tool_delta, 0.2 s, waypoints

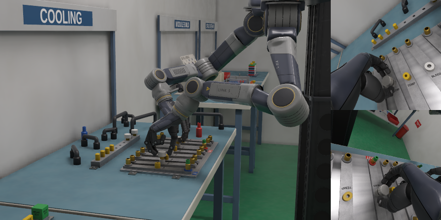R 47 387 1590, 0 100 0, 64 0 -77, 31, tips 15 24 124, 23 69 125, 6 70 125, -10 41 66, -22 39 60. L -9 384 1391, 0 100 0, 99 1 -15, 31, tips 15 -24 124, 24 -70 125, 6 -70 125, -10 -40 66, -22 -39 60. Base. Camera 440, 0 18 98, 100 0 0

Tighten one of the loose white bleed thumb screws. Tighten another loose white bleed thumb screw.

R500499500500500469500t499500500i500500500m500500500r500500500l500500500 L499500501500499468501t500500500i500500500m500500500r500500500l500500500 B500500500
